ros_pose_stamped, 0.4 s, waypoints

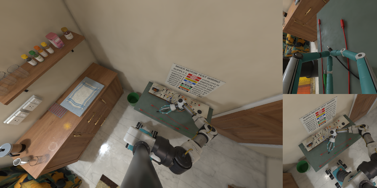R 412 -42 816, -45 67 -60, 38 -46 -80, 3, tips 0 -6 198, 8 4 198, -8 4 198. Base. Camera 31 20 1991, 37 20 -91, 46 -89 0
pose: {position: {x: 0.4124, y: -0.0418, z: 0.8157}, orientation: {x: -0.846, y: -0.285, z: 0.117, w: 0.434}}
gripper: {position: 0.0031}
thumb: {thumb_x: 0.0000, thumb_y: -0.0064, thumb_z: 0.1984}
index: {index_x: 0.0075, index_y: 0.0040, index_z: 0.1983}
middle: {middle_x: -0.0078, middle_y: 0.0042, middle_z: 0.1983}
base: {forward: 0.0000, left: 0.0000, turn_left: 0.000}

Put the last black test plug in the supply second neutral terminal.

pose: {position: {x: 0.4668, y: -0.0480, z: 0.8679}, orientation: {x: -0.825, y: -0.408, z: 0.001, w: 0.391}}
gripper: {position: 0.0044}
thumb: {thumb_x: 0.0000, thumb_y: -0.0015, thumb_z: 0.1995}
index: {index_x: 0.0099, index_y: 0.0056, index_z: 0.1991}
middle: {middle_x: -0.0102, middle_y: 0.0058, middle_z: 0.1998}
base: {forward: 0.0000, left: -0.0001, turn_left: 0.000}
